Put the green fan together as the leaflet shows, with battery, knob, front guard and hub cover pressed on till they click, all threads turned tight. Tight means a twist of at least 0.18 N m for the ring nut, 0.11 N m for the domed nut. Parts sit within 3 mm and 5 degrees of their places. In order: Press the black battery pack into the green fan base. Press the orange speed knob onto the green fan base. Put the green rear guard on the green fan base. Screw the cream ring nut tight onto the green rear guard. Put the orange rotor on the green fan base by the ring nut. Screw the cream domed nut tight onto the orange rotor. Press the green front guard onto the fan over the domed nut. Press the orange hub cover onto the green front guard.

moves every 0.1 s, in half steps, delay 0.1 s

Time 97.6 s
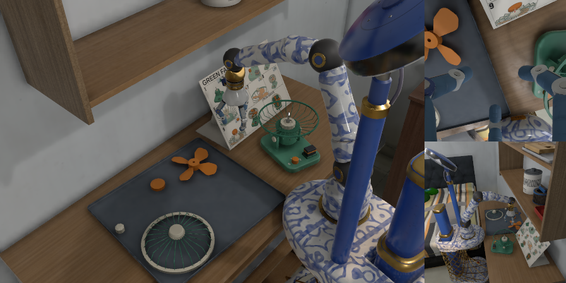C540 R508749569501600500600499491066t500459646i536521647m464521647e571660525

R381564465500490502500
R387574469500490502500
R406582473502492502500
R426582480502494502500
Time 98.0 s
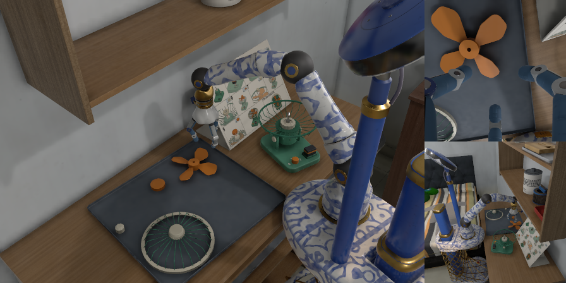C540 R482762562501600499600499498067t500458647i536521647m464521647e552673531

R455570488
R480556496e481532512
R496536502
R502522502
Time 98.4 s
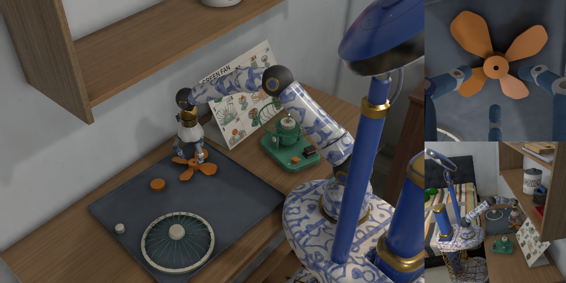C540 R471778559501600500600499501067t500458647i536521647m464521647e542684533

hold
R500502500
R500500502
hold
hold
